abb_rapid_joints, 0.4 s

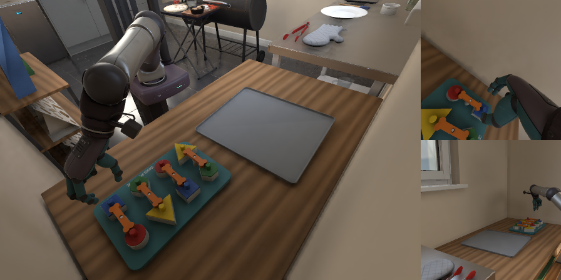R joints 14 54 -42 41 7 65 45, 635 -406 166, 0 0 -100, 16 -99 0, 50, tips 15 14 125, 24 79 125, 6 79 125, -10 41 65, -21 39 58. Torso joints 537. Base. Camera 1000 -356 564, -56 41 -72, 64 77 -7
MoveAbsJ [14.3,53.8,-41.6,41.3,7.0,65.0,45.4], vmax, fine, tool0;
g_MoveTo 49.8;
Set_thumb [14.6,14.4,124.7];
Set_index [24.0,79.1,125.1];
Set_middle [6.4,79.2,124.9];
Set_ring [-9.7,40.6,65.0];
Set_little [-21.3,38.7,58.2];
Set_torso [536.6];
Set_base [0.0,0.0,0.0];

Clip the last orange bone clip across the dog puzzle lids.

MoveAbsJ [7.0,44.3,-44.2,56.9,3.8,60.3,44.9], vmax, fine, tool0;
g_MoveTo 49.9;
Set_thumb [14.6,14.5,124.7];
Set_index [24.1,79.1,125.0];
Set_middle [6.3,80.1,124.9];
Set_ring [-9.8,40.3,65.4];
Set_little [-21.0,38.4,58.7];
Set_base [-0.1,-0.1,0.0];
